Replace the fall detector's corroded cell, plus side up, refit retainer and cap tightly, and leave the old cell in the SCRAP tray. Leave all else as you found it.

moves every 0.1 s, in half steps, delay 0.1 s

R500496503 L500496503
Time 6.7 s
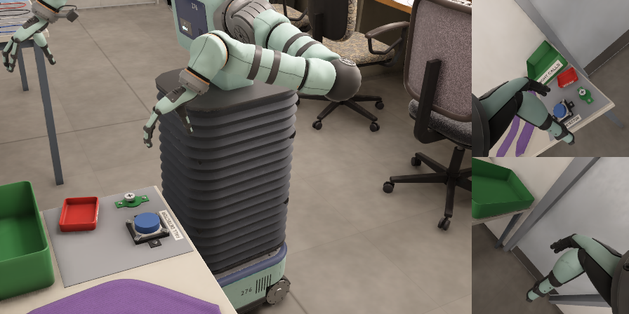C531 R381617554500600500416500446081t513490603i518589604m503590605e387562641 L470634500500600500584500554080t513510603i518411604m503411605e562606521

B500500502
B502500508
B504499517
B506498525
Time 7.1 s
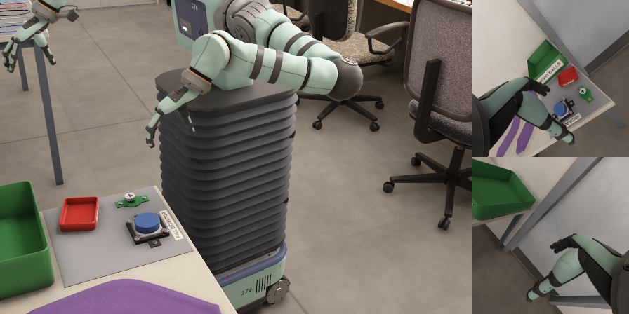C531 R382617551500600500417500444081t513490603i518589604m503590605e387562638 L473634499500600500583500556080t513510603i518411604m503411605e564606522

B507498532
B509499540
B510498547
B512498554
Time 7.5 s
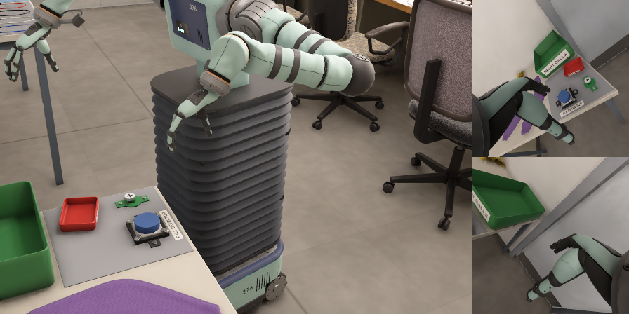C531 R390617537500600500424500434081t513490603i518589604m503590605e384562623 L486634496500600500576500565080t513510603i518411604m503411605e574606530

B513498560
R500498503 B514497565
B515497569
B516497573
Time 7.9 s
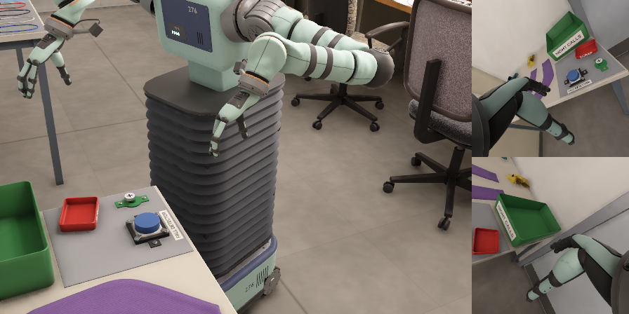C531 R406617515500600500439500421081t513490603i518589604m503590605e383562599 L508634495500600500561500579080t513510603i518411604m503411605e588606545

B517497576
B518497579
B518497580
B517497580
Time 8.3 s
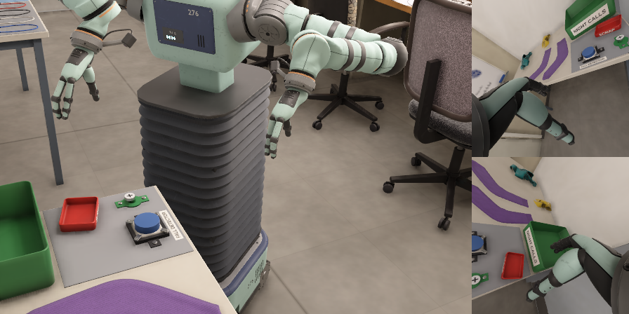C531 R431617494500600500460500408081t513490603i518589604m503590605e389562569 L536634498500600500540500592080t513510603i518411604m503411605e600606567

B517497580
L500496506 B518497579
B517497577
B516498574
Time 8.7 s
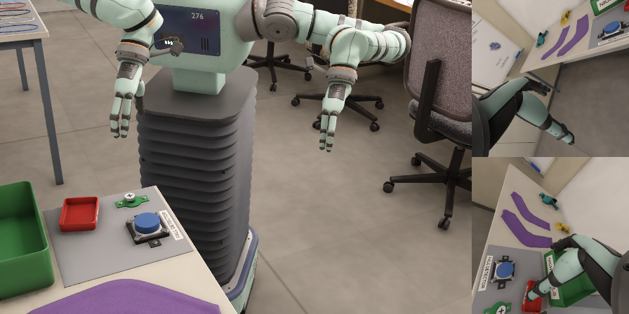C531 R461617479500600500483500401081t513490603i518589604m503590605e402562542 L561634509500600500517500599080t513510603i518411604m503411605e607606591

B516498571
B515497566
B513497561
B512498555
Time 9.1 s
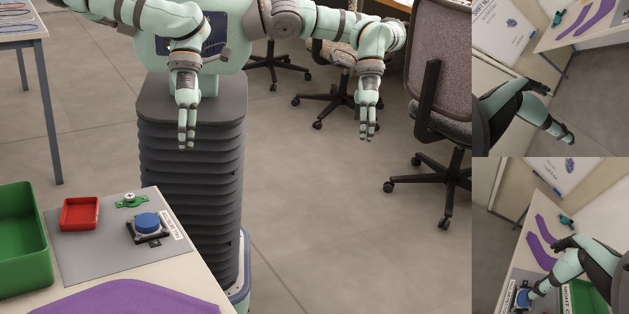C531 R489617473500600500504500400081t513490603i518589604m503590605e418562522 L581634523500600500496500600080t513510603i518411604m503411605e609606613

B511498549
B509498542
B507499534
B506499527
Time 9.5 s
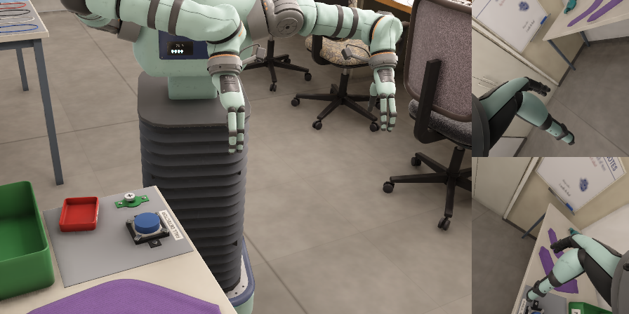C531 R507617472500600500518500402081t513490603i518589604m503590605e430562511 L591634534500600500483500598080t513510603i518411604m503411605e607606627

B504499519
B502499510
hold
hold
